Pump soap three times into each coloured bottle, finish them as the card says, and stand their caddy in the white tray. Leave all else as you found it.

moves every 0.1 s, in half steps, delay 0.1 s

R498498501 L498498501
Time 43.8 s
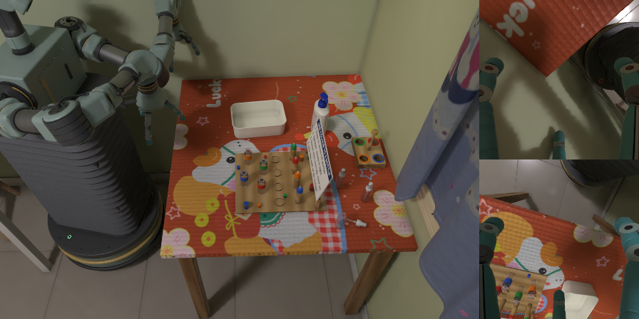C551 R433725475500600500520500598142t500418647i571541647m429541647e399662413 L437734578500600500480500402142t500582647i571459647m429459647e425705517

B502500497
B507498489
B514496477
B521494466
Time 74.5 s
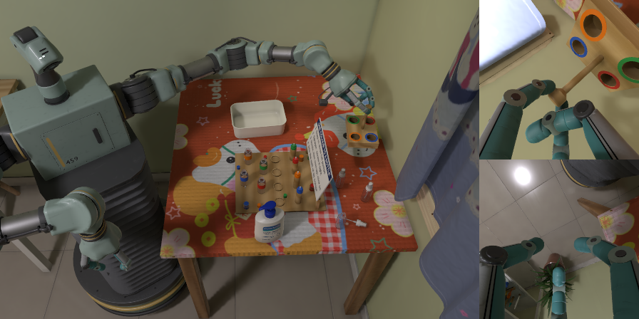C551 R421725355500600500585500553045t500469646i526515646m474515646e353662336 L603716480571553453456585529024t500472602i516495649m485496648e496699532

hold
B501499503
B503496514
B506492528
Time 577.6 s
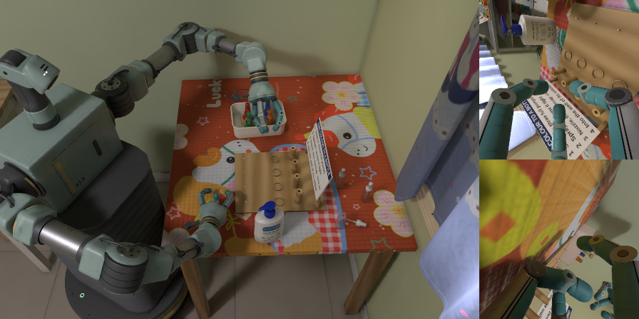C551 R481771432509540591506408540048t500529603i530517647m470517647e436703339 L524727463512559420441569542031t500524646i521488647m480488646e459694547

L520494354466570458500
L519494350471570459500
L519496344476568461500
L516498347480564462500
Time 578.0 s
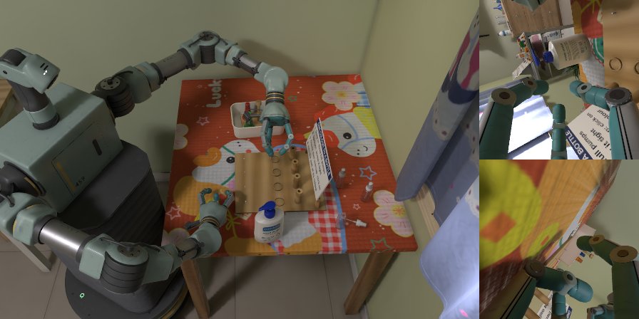C551 R481771432509540591506408540048t500529603i530517647m470517647e436703340 L528726438488542410477587544031t500524646i521488647m480488646e479696528

L511500359485564463500
L505504386490558467500
L498510419494542475500
L494510454497524484500
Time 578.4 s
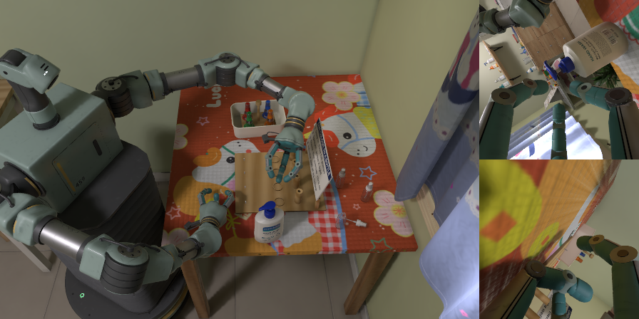C551 R481771432509540591506408540048t500529603i530517647m470517647e436702340 L530727417466539414507592539031t500524646i521488647m480488646e490698507

L494506479
L496500493499504496500
hold
hold
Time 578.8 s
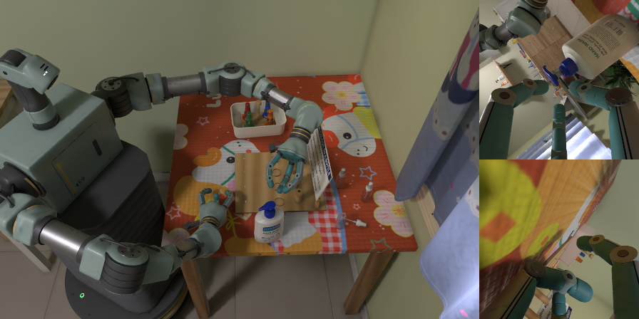C551 R481771432509540591506409540048t500529603i530517647m470517647e436702340 L529729412460540418518591536031t500524646i521488647m480488646e493698498

hold
Lt500493500i506496499m492496500
Lt500490499m493496500
Lt500482492i507496499m493496500
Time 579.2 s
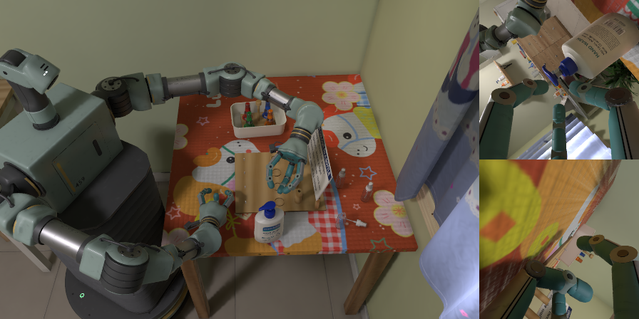C551 R481771432509540591506408540048t500529603i530517647m470517647e436702340 L529729411460540418518591536032t500523646i521488647m479488646e493699497

Lt500480488i507496500m494496500
Lt500481487
Lt500483486
Lt500486487
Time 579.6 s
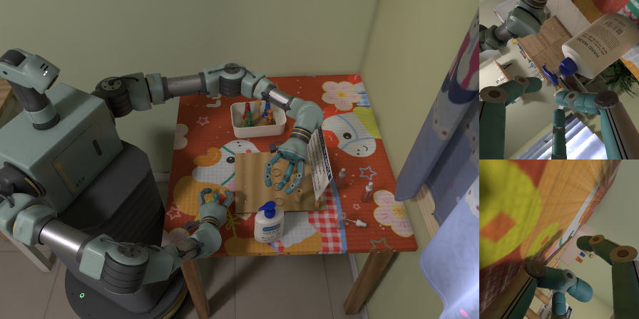C551 R481771432509540591506408540048t500529603i530517647m470517647e436702340 L529729411460540418518591536031t500498634i530482646m470482646e493698497

Lt500488488
Lt500489490
Lt500490486
Lt500489487
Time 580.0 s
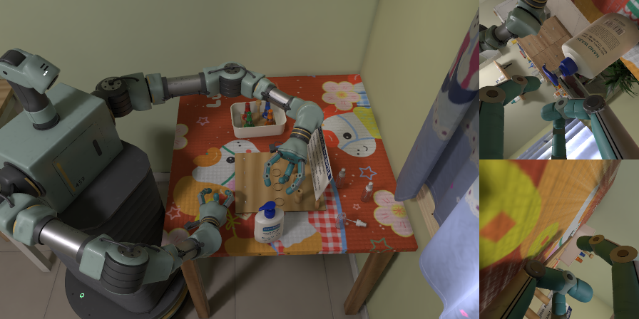C551 R481771432509540591506408540048t500529603i530517647m470517647e436702340 L529729411460540418518591536043t500482620i531482646m469482646e493698497

hold
Lt500496493
hold
L492504494t500498493
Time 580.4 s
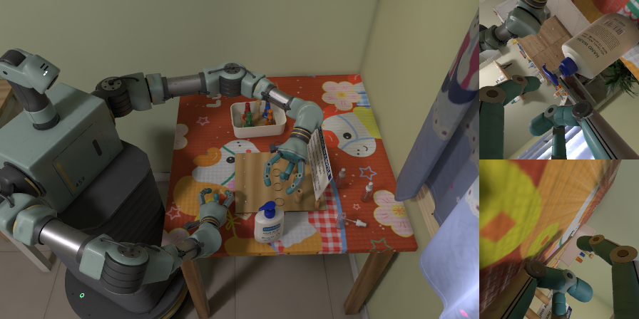C551 R481771432509540591506408540048t500529603i530517647m470517647e436702340 L529729411460540418518591536049t500473607i531482646m469482646e493698497

L485518486
L478534475t500499497
L473544466502502501500
L472548463
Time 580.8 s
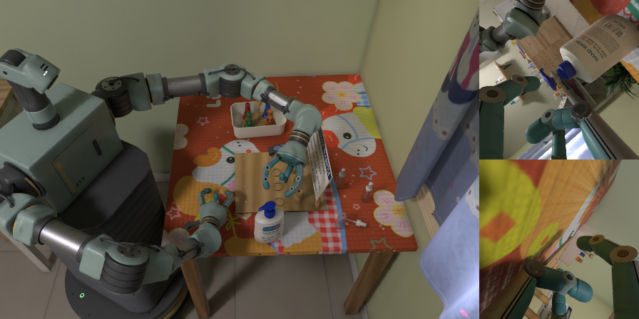C551 R481771432509540591506408540048t500529603i530517647m470517647e436702340 L528733409460541418518591536050t500472601i531482646m469482646e493701497

L474548462t500500501
L477544465500500500500
L481534470
L488522481
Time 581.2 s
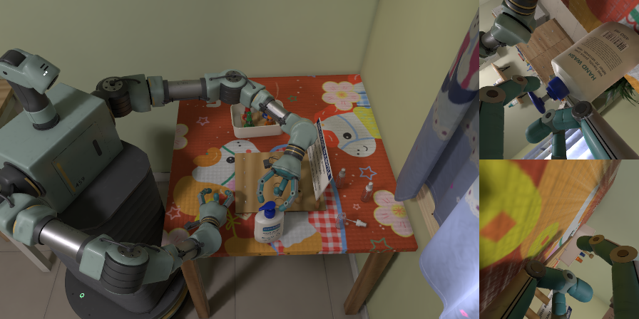C551 R481771432509540591506408540048t500529603i530517647m470517647e436702340 L524740403459541419518591537050t500472602i531482646m469482646e493705495

L493510490
L494502495
hold
hold
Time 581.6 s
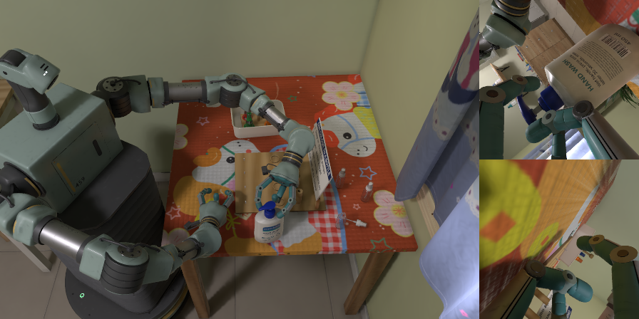C551 R481771432509540591506408540048t500529603i530517647m470517647e436702340 L523744401459541418518591537050t500472602i531482646m469482646e493706493

hold
Li491506500m509505500
Li489507503m511507503
Li489507503m511507503
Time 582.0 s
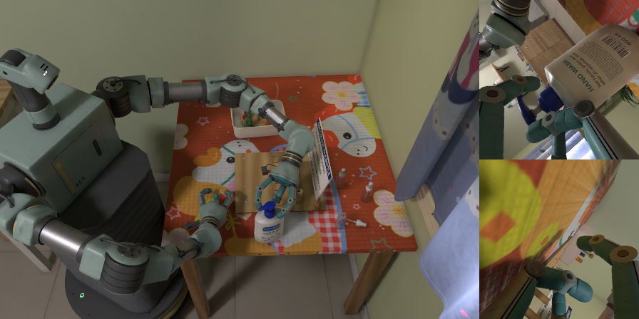C551 R481771432509540591506408540048t500529603i530517647m470517647e436702340 L523744401459541418518591537045t500472603i528484646m472484646e493706493

Li487507501m513508501
Li485509498m515508499
Li483508497m517508498
Li480508495m519508496
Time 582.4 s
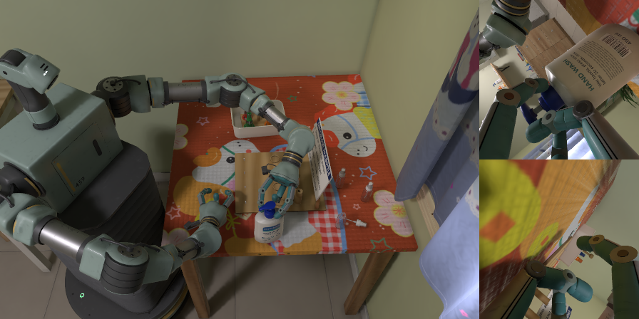C551 R481771432509540591506408540048t500529603i530517647m470517647e436702340 L523743401459541418518591536036t500472602i522489650m477489651e493706494

hold
hold
Li482506494m520507493
hold
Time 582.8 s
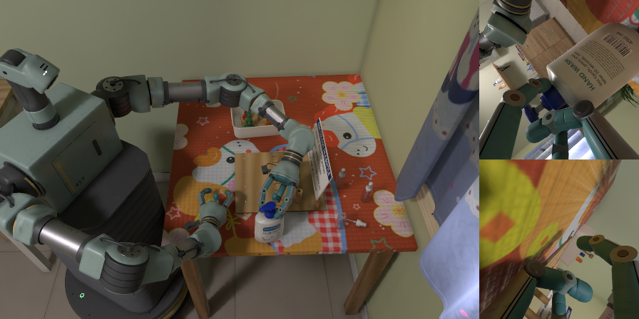C551 R481771432509540591506408540048t500529603i530517647m470517647e436702340 L523743401459540418518592536034t500472603i520491652m477490653e493706494

hold
hold
L495498497
L495490497
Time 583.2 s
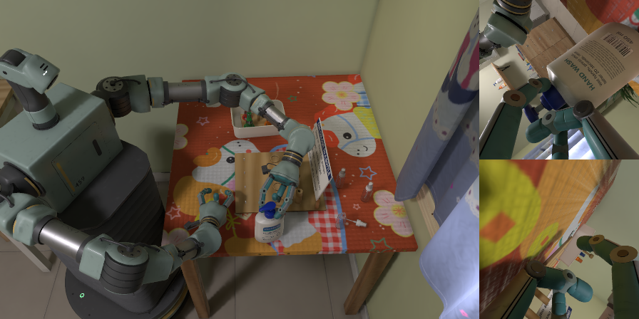C551 R481771432509540591506408540048t500529603i530517647m470517647e436702340 L523743401459540418518592536034t500472602i520491652m477490653e493706494

L495480497
L495472497
L496462499
L496456499
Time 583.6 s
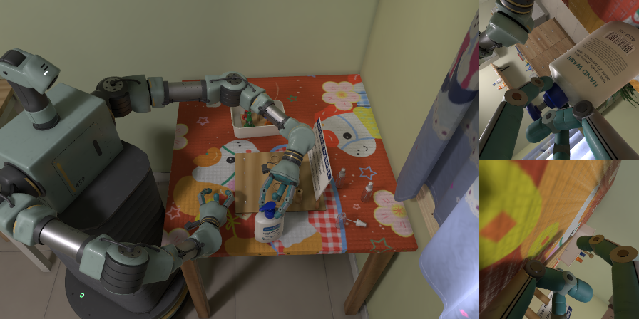C551 R481771432509540591506408540048t500529603i530517647m470517647e436702340 L523741401459541419518591537032t500472603i521495652m478495652e493705494

L496464501
hold
hold
hold
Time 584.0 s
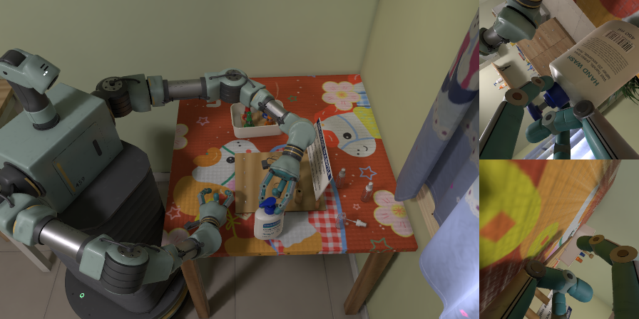C551 R481771432509540591506408540048t500529603i530517647m470517647e436702340 L523736401459541418518591537032t500472602i521495652m478495652e494702495

hold
hold
hold
hold
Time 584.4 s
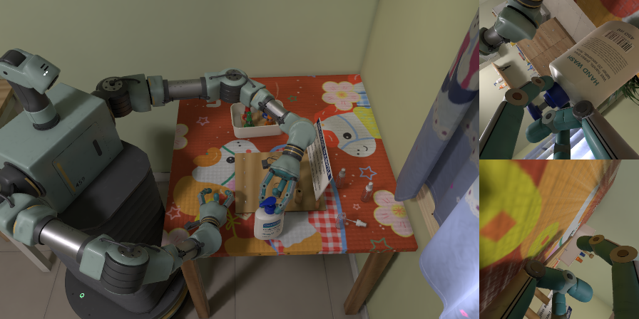C551 R481771432509540591506408540048t500529603i530517647m470517647e436702340 L523736401459541418518591537032t500472603i521495652m478495652e494702495

hold
hold
L496476499
L494454502
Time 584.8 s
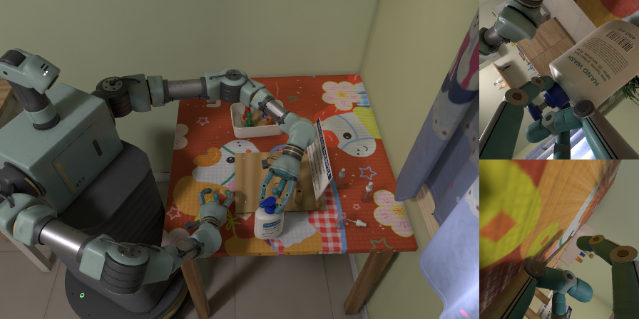C551 R481771432509540591506408540048t500529603i530517647m470517647e436702340 L523736401459541418518591537032t500472603i521495652m478495652e494702495

L495434506
L495426512
L497426526499496498500
L496428541499490498500
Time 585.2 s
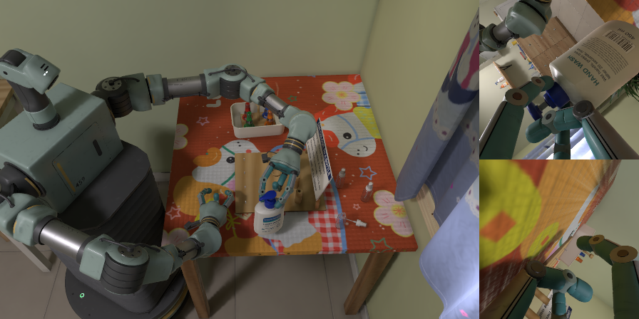C551 R481771432509540591506408540048t500529603i530517647m470517647e436702340 L523726402459541418518591537032t500472602i521495652m478495652e493697497

Re501502504 L497438566502482499500e476468574
L497450587502474499500e466472594
L499462601502470499500
L497472607500470500500
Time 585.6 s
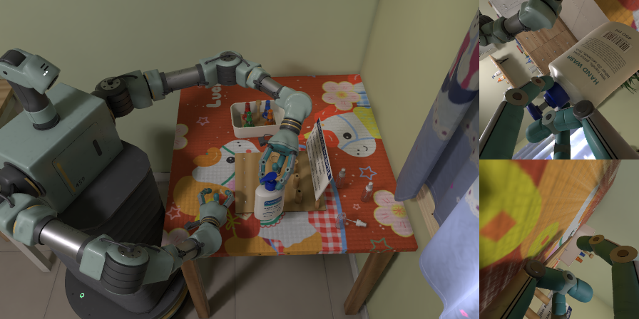C551 R481771432509540591506408540048t500529603i530517647m470517647e436702340 L523717411467542415515591539032t500472603i521495652m478495652e490693508

L497476607498472501500
L499478607498472501500
L499480607498472501500
L500480609500472500500
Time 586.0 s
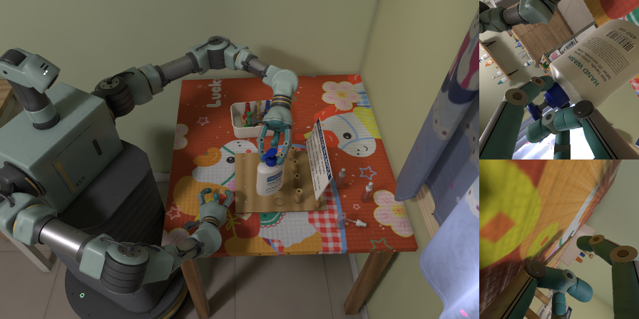C551 R481771432508540591506408540048t500529603i530517647m470517647e436702340 L524713429482542411508591541032t500472602i521495652m478495652e479692526

L500482609502472499500
L501482608504472499500
L501482608504470501500
L501484608502470501500
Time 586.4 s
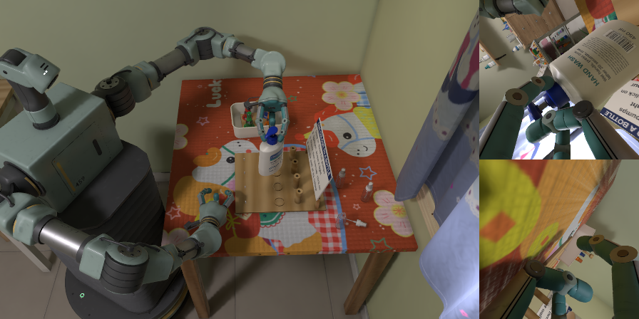C551 R481771432509540591506408540048t500529603i530517647m470517647e436702340 L525711448498542409501591542032t500472603i521495652m478495652e467692540

L501484608502470499500
L501484608500470500500
L503484608499470498500
L503486608498470499500
